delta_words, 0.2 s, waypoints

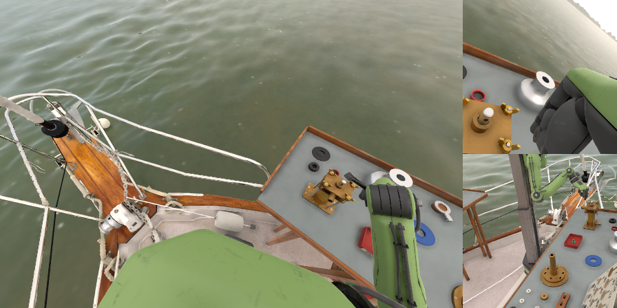R 460 521 177, 13 99 7, 88 -15 46, 0, tips 22 44 81, 18 48 124, 6 44 74, -10 40 66. Base. Camera 772, 0 83 55, 100 0 0

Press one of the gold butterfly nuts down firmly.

R left 15 down 5 away 9 tipaway 1 ccw 7 tipright 1t501501501i500500500m500500501r500500501
